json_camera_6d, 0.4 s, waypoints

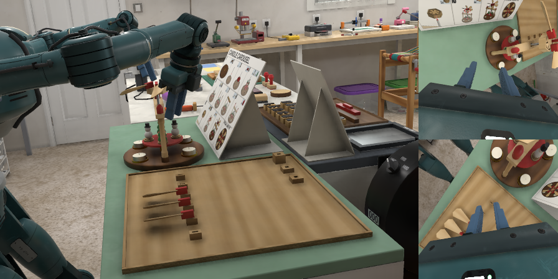R -87 -66 1131, -22 84 49, 48 -34 81, 24. L -199 -211 1540, 38 90 -21, -35 -7 -93, 48. Base. Camera 450, -8 -95 -29
{"right": {"position": [-0.087, -0.066, 1.131], "rotation": [-0.848, -0.416, 0.327, 0.480, -0.343, 0.808], "gripper": 0.024}, "left": {"position": [-0.199, -0.211, 1.540], "rotation": [0.858, -0.427, -0.285, -0.347, -0.073, -0.935], "gripper": 0.048}, "base": [0.000, 0.000, 0.000]}

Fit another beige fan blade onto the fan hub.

{"right": {"position": [-0.059, 0.002, 1.080], "rotation": [-0.946, -0.322, -0.042, 0.059, -0.299, 0.953], "gripper": 0.024}, "left": {"position": [-0.199, -0.211, 1.540], "rotation": [0.858, -0.427, -0.285, -0.347, -0.074, -0.935], "gripper": 0.048}, "base": [0.000, 0.000, 0.000]}
